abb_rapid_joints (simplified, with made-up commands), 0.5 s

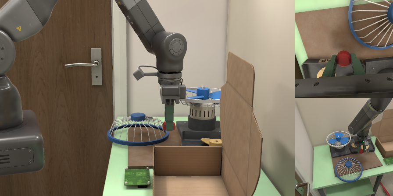R joints -8 49 95 0 36 -153, 530 2 82, 0 0 -100, 31 95 0, 32. Torso joints 466. Camera 104 -1015 416, 33 92 -23, 94 -33 0
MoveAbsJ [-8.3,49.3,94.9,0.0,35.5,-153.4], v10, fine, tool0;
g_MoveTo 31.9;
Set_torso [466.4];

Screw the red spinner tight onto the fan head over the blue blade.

MoveAbsJ [-11.2,43.6,83.0,-0.1,53.1,-159.8], v300, fine, tool0;
g_MoveTo 0.0;
